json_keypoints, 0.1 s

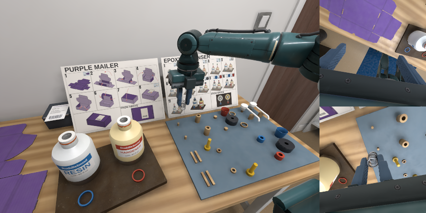R 506 -256 182, 0 0 -100, -11 -99 0, 22. L 412 442 423, 0 0 -100, 16 -99 0, 110. Base. Head -19 36. Camera 112 -28 489, 76 -26 -59, -32 -95 0
{"right": {"points": [506.0, -256.0, 302.0, 508.4, -235.2, 182.1, 503.9, -276.7, 182.0]}, "left": {"points": [412.3, 441.8, 543.2, 422.4, 377.8, 423.1, 401.2, 506.0, 423.3]}, "base": [0.0, 0.0, 0.000], "head": [-0.328, 0.637]}

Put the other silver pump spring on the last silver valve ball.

{"right": {"points": [497.7, -205.6, 321.0, 498.6, -189.6, 201.1, 497.3, -221.6, 201.0]}, "left": {"points": [412.3, 442.1, 542.9, 422.4, 378.0, 422.9, 401.2, 506.3, 423.0]}, "head": [-0.326, 0.636]}
